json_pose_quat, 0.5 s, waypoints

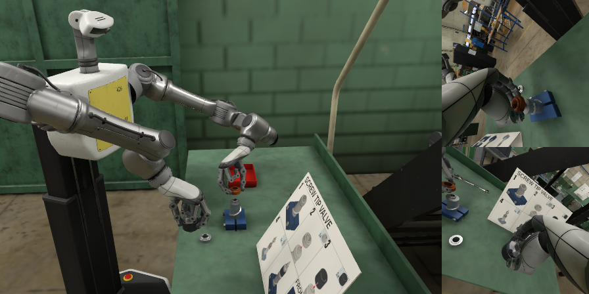R 527 -266 183, 1 1 -100, 97 24 1, 35, tips 14 25 134, 26 77 135, 8 76 135, -11 46 60. L 560 33 127, 28 -32 -90, 76 65 0, 33, tips 14 -25 134, 26 -74 136, 6 -74 135, -11 -44 64. Base. Camera 914 -1044 784, -32 86 -40, 94 34 -2
{"right": {"position": [0.527, -0.266, 0.183], "rotation": [0.000, 0.618, 0.786, 0.004], "gripper": 0.035, "thumb": [0.014, 0.025, 0.134], "index": [0.026, 0.077, 0.135], "middle": [0.008, 0.076, 0.135], "ring": [-0.011, 0.046, 0.060]}, "left": {"position": [0.560, 0.033, 0.127], "rotation": [0.199, 0.407, 0.887, -0.091], "gripper": 0.033, "thumb": [0.014, -0.025, 0.134], "index": [0.026, -0.074, 0.136], "middle": [0.006, -0.074, 0.135], "ring": [-0.011, -0.044, 0.064]}, "base": [0.000, 0.000, 0.000]}

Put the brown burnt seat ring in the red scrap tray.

{"right": {"position": [0.526, -0.263, 0.185], "rotation": [0.001, 0.618, 0.786, 0.003], "gripper": 0.020, "thumb": [0.015, 0.065, 0.119], "index": [0.023, 0.055, 0.128], "middle": [0.007, 0.056, 0.128], "ring": [-0.011, 0.045, 0.060]}, "left": {"position": [0.533, 0.143, 0.118], "rotation": [0.219, 0.280, 0.932, -0.065], "gripper": 0.017, "thumb": [0.016, -0.045, 0.129], "index": [0.024, -0.064, 0.133], "middle": [0.006, -0.067, 0.132], "ring": [-0.011, -0.046, 0.061]}}
